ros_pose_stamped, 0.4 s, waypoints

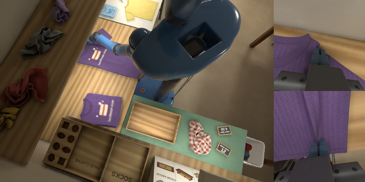R 261 65 15, 5 5 -100, 62 -78 -1, 7. L 731 435 21, 56 44 -70, 62 -79 0, 4. Base. Camera -325 513 1398, 22 -15 -96, -56 -83 0
right_pose: {position: {x: 0.2610, y: 0.0648, z: 0.0154}, orientation: {x: -0.944, y: -0.329, z: -0.032, w: 0.018}}
right_gripper: {position: 0.0075}
left_pose: {position: {x: 0.7312, y: 0.4350, z: 0.0206}, orientation: {x: -0.872, y: -0.300, z: -0.366, w: 0.126}}
left_gripper: {position: 0.0039}
base: {forward: 0.0000, left: 0.0000, turn_left: 0.000}

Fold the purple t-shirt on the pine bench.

right_pose: {position: {x: 0.2539, y: 0.0744, z: 0.0271}, orientation: {x: -0.938, y: -0.319, z: 0.009, w: 0.131}}
right_gripper: {position: 0.0081}
left_pose: {position: {x: 0.7177, y: 0.4528, z: 0.0378}, orientation: {x: -0.872, y: -0.304, z: -0.362, w: 0.128}}
left_gripper: {position: 0.0033}
